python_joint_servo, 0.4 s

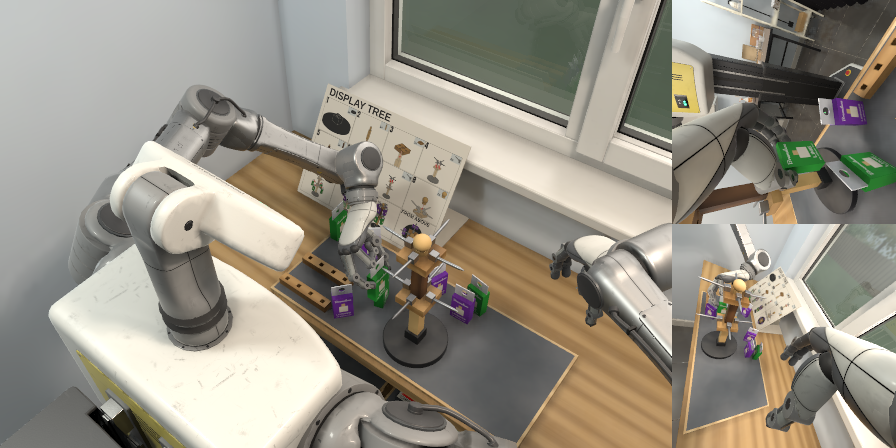R joints 51 77 -48 129 80 -56 13, 568 -243 353, 0 0 -100, 64 77 0, 82, tips 11 2 134, 26 99 135, 7 100 135, -11 43 71. L joints 69 48 -101 72 -33 75 -1, 534 129 162, 1 -65 -76, 100 2 0, 40, tips 14 -23 134, 26 -79 136, 7 -79 135, -11 -47 60. Torso joints 863. Base. Camera -141 -380 1192, 51 47 -72, 63 -77 -5
right.servo_j([0.882, 1.351, -0.829, 2.244, 1.393, -0.970, 0.235])
right.gripper.move(0.082)
right.move_thumb(0.011, 0.002, 0.134)
right.move_index(0.026, 0.099, 0.135)
right.move_middle(0.007, 0.100, 0.135)
right.move_ring(-0.011, 0.043, 0.071)
left.servo_j([1.200, 0.842, -1.769, 1.264, -0.575, 1.307, -0.022])
left.gripper.move(0.040)
left.move_thumb(0.014, -0.023, 0.134)
left.move_index(0.026, -0.079, 0.136)
left.move_middle(0.007, -0.079, 0.135)
left.move_ring(-0.011, -0.047, 0.060)
torso.move(0.863)
base.move(0.000, 0.000, 0.000)

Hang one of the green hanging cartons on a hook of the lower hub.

right.move_thumb(0.011, 0.001, 0.134)
left.servo_j([1.224, 0.789, -1.780, 1.224, -0.583, 1.337, -0.005])
left.gripper.move(0.025)
left.move_thumb(0.014, -0.037, 0.131)
left.move_index(0.025, -0.071, 0.134)
left.move_middle(0.007, -0.072, 0.133)
